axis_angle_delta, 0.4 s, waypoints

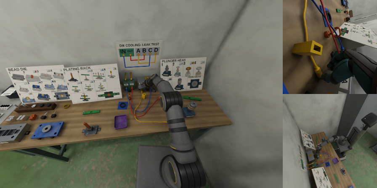R 646 200 42, 47 3 -88, -15 99 -5, 12, tips 13 22 104, 13 57 106, 5 37 62. Base. Head 3 47. Camera 19 164 661, 68 4 -74, 6 -100 0

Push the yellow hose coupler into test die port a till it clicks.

position: -0.9 -0.4 -2.0; rotation: 0.39 0.59 -0.70 1.6; gripper: 0.8; thumb: 0.0 0.4 0.0; index: 0.0 -0.4 0.0; middle: 0.0 0.0 -0.1
